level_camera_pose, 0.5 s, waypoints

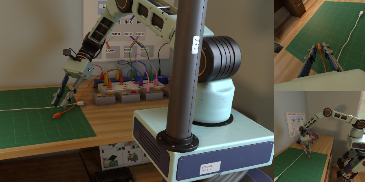R -257 449 1097, -33 68 -65, -89 0 46, 27. Base. Camera 501, 2 34 94, 100 -6 0
R436612524467568435411500546027 B500500500

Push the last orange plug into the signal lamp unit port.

R435619521467568435410500545027
